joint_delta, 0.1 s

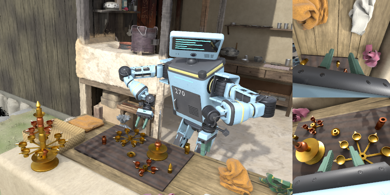R joints 105 41 -127 135 6 -65 -78, 414 -114 142, 67 30 -68, 41 -91 -1, 46. L joints 115 75 -100 105 91 -87 -52, 435 438 237, -1 0 -100, 99 14 -1, 43. Torso joints 468. Base. Camera 1367 1027 900, -62 -71 -34, -76 64 5

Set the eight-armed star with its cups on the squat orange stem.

R436597520472440572445500 L502501501501500498500500 T499 B500500500
